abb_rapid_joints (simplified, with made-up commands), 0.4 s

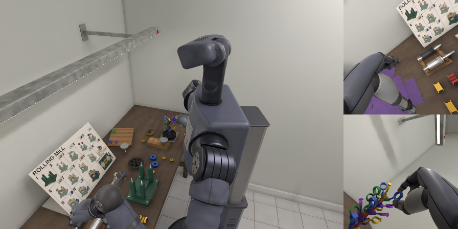R joints -56 -1 31 104 36 50 -25, 158 -533 179, 54 -77 -33, 46 -6 89, 7, tips 15 31 125, 15 64 126, 6 44 67, -9 41 60, -21 41 54. L joints 16 42 -10 131 43 -92 19, 455 240 289, 0 0 -100, -95 30 0, 96, tips 15 12 123, 21 -106 124, 4 -106 125, -13 -107 122, -28 -104 102. Torso joints 843. Base. Camera 190 622 981, -1 -84 -55, -100 0 1
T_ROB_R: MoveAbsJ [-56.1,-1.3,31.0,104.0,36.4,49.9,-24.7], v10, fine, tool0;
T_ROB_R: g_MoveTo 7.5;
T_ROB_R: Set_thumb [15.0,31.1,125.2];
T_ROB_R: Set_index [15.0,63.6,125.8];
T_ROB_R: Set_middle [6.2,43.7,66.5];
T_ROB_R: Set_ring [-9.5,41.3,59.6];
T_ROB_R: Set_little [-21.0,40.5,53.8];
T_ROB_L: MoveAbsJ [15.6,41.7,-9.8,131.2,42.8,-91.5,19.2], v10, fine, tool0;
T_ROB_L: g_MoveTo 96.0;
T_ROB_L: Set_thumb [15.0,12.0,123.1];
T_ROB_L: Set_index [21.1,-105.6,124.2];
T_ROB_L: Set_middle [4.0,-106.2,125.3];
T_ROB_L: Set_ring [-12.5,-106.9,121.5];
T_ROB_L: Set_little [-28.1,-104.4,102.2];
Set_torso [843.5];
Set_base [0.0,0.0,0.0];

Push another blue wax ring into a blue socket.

T_ROB_R: MoveAbsJ [-54.6,-1.1,30.7,102.1,36.1,50.9,-24.7], v20, fine, tool0;
T_ROB_R: g_MoveTo 0.0;
T_ROB_R: Set_thumb [15.7,40.4,123.1];
T_ROB_R: Set_index [16.1,55.0,123.6];
T_ROB_R: Set_middle [6.1,43.6,66.4];
T_ROB_R: Set_ring [-9.6,41.5,59.5];
T_ROB_R: Set_little [-20.7,40.5,53.7];
T_ROB_L: MoveAbsJ [15.6,41.7,-9.8,131.2,42.7,-91.5,19.2], v10, fine, tool0;
Set_base [-0.1,-0.1,0.0];
